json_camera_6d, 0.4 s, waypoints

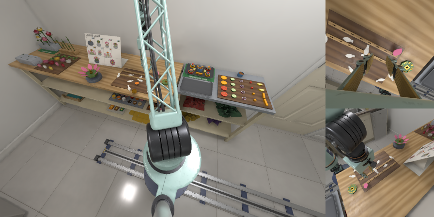R -147 -400 1032, -3 65 76, 100 0 3, 52. Base. Camera 745, 0 -58 -81
{"arm": {"position": [-0.147, -0.400, 1.032], "rotation": [-0.022, -0.758, 0.651, 0.999, 0.000, 0.034], "gripper": 0.052}, "base": [0.000, 0.000, 0.000]}

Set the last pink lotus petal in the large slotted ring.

{"arm": {"position": [-0.067, -0.391, 1.072], "rotation": [0.282, -0.706, 0.650, 0.959, 0.233, -0.163], "gripper": 0.052}, "base": [0.000, 0.000, 0.000]}
